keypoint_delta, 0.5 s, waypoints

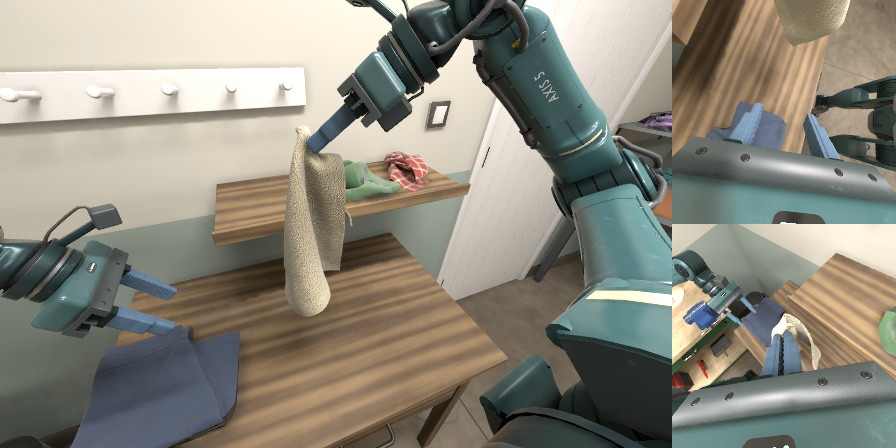R -23 95 333, -71 67 19, 26 1 97, 3. L -256 314 236, 52 82 25, 43 0 -90, 58. Base. Head -29 34. Camera 1420, 0 56 83, 100 0 0

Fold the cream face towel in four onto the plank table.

R500500500501500504499500495 B500500500 E500500
